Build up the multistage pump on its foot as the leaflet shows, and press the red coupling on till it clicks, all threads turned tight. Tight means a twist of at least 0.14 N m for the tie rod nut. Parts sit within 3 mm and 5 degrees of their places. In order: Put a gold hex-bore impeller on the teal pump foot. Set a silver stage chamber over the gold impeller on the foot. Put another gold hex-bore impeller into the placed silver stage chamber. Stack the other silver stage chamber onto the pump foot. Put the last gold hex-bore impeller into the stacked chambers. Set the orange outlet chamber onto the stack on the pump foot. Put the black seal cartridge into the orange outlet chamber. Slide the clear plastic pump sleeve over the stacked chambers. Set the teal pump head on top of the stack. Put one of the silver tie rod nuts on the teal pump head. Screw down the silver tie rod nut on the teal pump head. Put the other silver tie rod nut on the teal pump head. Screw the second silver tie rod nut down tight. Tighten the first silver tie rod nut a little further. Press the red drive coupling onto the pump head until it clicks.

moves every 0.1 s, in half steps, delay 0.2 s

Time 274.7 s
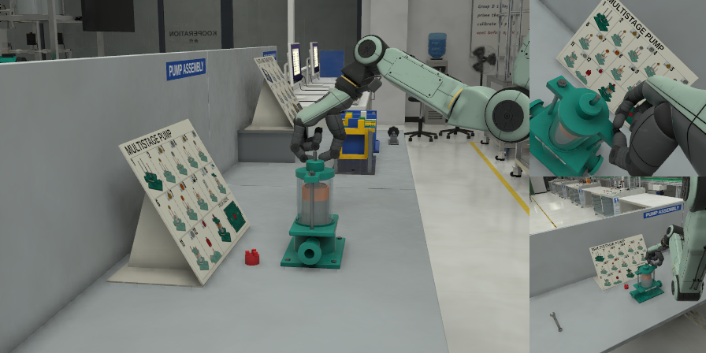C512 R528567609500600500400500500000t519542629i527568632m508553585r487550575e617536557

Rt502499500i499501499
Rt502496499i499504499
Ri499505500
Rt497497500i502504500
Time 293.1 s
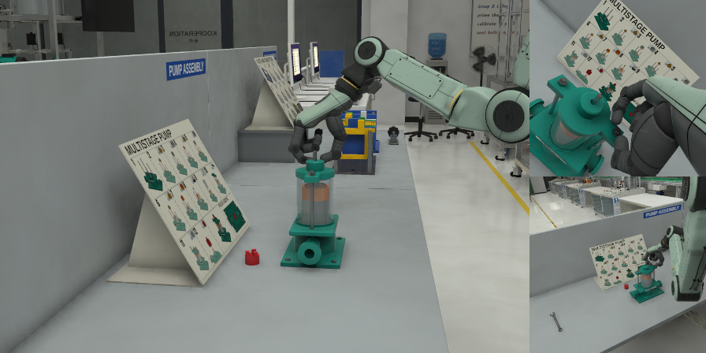C512 R528568609500600500400500500002t513540628i534570631m508553585r487550575e617536557

Rt506508499i496493498
Rt505505500
Ri497496498
Rt506504498
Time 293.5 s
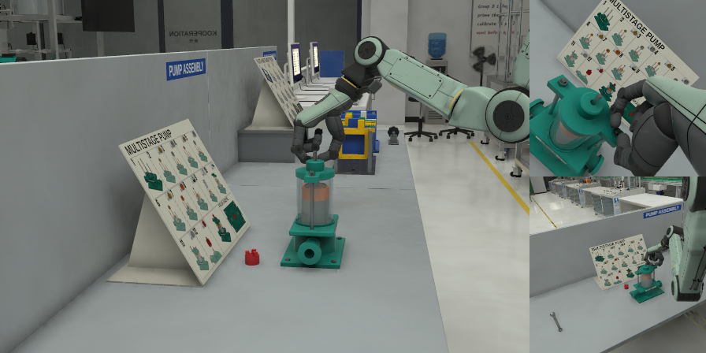C512 R528568609500600500400500500000t513545629i533565631m508553585r487550575e617536557

Ri496496498
Rt506504497i496496497
Rt506504497
Ri497496497
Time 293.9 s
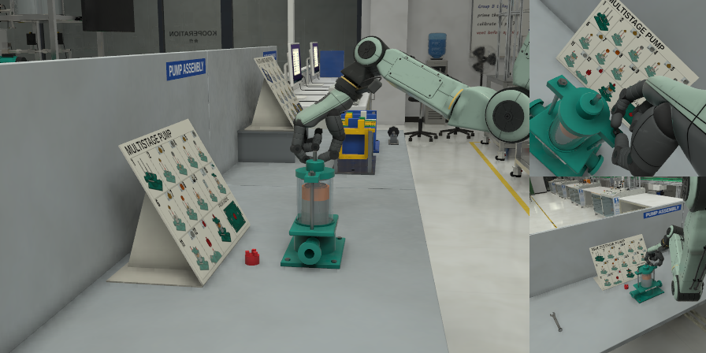C512 R528568609500600500400500500000t516543629i530566632m508553585r487550575e617536557

Rt505505497
hold
Rt500499500i500501500
Rt499496500i502503499
